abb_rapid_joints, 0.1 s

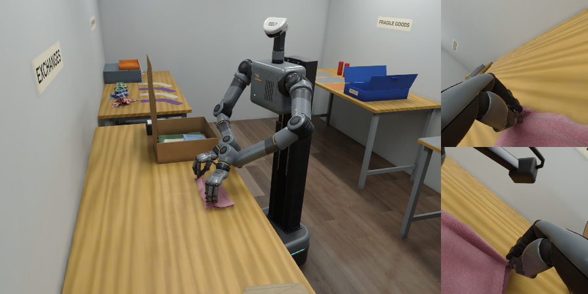R joints 38 7 -76 73 -20 -79 100, 564 90 37, 34 -5 -94, 92 -19 34, 0, tips 14 42 123, 24 50 125, 6 48 123, -13 48 121. L joints 43 59 -82 94 6 -68 117, 616 309 36, 21 15 -97, -78 -57 -26, 0, tips 16 -37 124, 24 -53 126, 6 -53 125, -13 -47 121. Torso joints 717. Base. Camera 1207 1431 860, -45 -79 -41, -87 49 1
T_ROB_R: MoveAbsJ [38.1,7.1,-76.0,73.4,-19.7,-78.8,100.3], vmax, fine, tool0;
T_ROB_R: g_MoveTo 0.0;
T_ROB_R: Set_thumb [14.4,41.9,122.6];
T_ROB_R: Set_index [23.7,50.2,124.8];
T_ROB_R: Set_middle [5.6,48.4,122.9];
T_ROB_R: Set_ring [-12.6,47.6,120.9];
T_ROB_L: MoveAbsJ [43.3,59.1,-82.0,94.4,5.9,-68.3,117.0], vmax, fine, tool0;
T_ROB_L: g_MoveTo 0.0;
T_ROB_L: Set_thumb [16.2,-37.1,124.2];
T_ROB_L: Set_index [24.0,-52.7,125.5];
T_ROB_L: Set_middle [5.6,-53.2,125.0];
T_ROB_L: Set_ring [-12.6,-47.2,121.2];
Set_torso [717.2];
Set_base [0.0,0.0,0.0];

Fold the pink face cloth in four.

T_ROB_R: MoveAbsJ [37.7,7.7,-76.0,73.7,-19.8,-78.4,100.4], vmax, fine, tool0;
T_ROB_R: Set_thumb [22.2,72.9,106.1];
T_ROB_R: Set_index [21.6,28.8,114.3];
T_ROB_R: Set_middle [5.6,42.6,119.7];
T_ROB_R: Set_ring [-12.2,47.5,120.9];
T_ROB_L: MoveAbsJ [43.2,58.7,-82.1,94.1,5.7,-68.5,117.1], vmax, fine, tool0;
T_ROB_L: Set_thumb [21.4,-74.2,105.4];
T_ROB_L: Set_index [22.0,-29.7,114.2];
T_ROB_L: Set_middle [5.6,-41.4,118.8];
T_ROB_L: Set_ring [-13.1,-47.9,121.2];
Set_base [0.1,0.0,0.0];
